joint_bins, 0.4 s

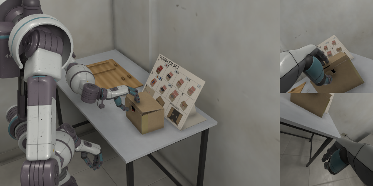R joints -21 45 -48 128 -37 -77 96, 170 -195 683, 1 -1 -100, 90 -43 1, 0, tips 18 49 150, 34 65 156, 5 65 155. L joints 48 29 -95 123 -36 -92 92, 471 -61 873, 56 -4 -83, -83 4 -56, 50, tips 21 -23 154, 33 -93 155, 9 -93 155. Torso joints 554. Base. Camera -301 -1492 1926, 43 74 -52, 86 -51 -1

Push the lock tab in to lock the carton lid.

128 128 128 128 128 128 128 0 132 150 119 125 112 120 128 121 124 128 127 128 127 127 128 128 106 128 128 128 128 128 128 128 128 128 128 128 128 128
